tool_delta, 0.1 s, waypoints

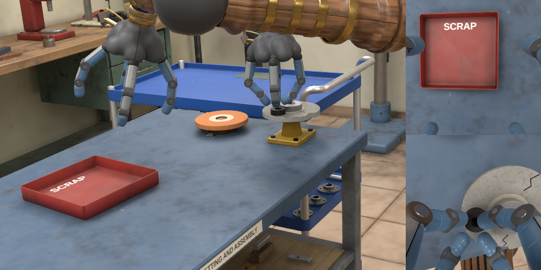R 152 464 1663, 0 100 0, 99 0 -14, 25, tips 0 -24 176, 21 0 174, 0 21 174, -21 0 175. L -201 369 1424, -32 93 16, -5 -19 98, 169, tips 0 95 179, 95 0 179, 0 -94 179, -95 0 179. Camera 585, -2 31 95, 100 8 0

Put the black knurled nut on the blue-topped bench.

R500501500499501500505t500499503i504500504m500504504r496500504 L500500500500500502501t500500499i500500500m500500500r500500500
